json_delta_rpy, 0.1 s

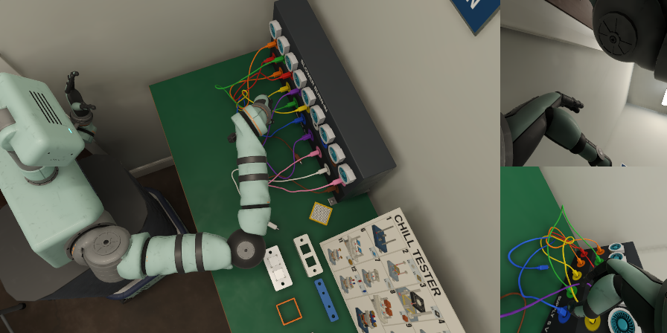R 653 -129 949, 41 -22 -89, 52 85 3, 18, tips 13 18 104, 13 62 105, 5 36 62. L 253 228 983, 52 -50 69, -8 -84 -54, 81, tips 13 10 103, 18 -89 104, 3 -90 105. Base. Camera 332 -470 1875, 18 25 -95, 81 -59 0

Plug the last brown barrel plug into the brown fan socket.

{"right": {"position": {"x": 1.5, "y": -17.4, "z": -4.6}, "rotation": {"roll": 0.6, "pitch": 0.4, "yaw": -6.3}, "grip": 0.20, "thumb": {"thumb_x": 0.0, "thumb_y": -6.5, "thumb_z": 1.0}, "index": {"index_x": 0.0, "index_y": 4.2, "index_z": 1.0}}}
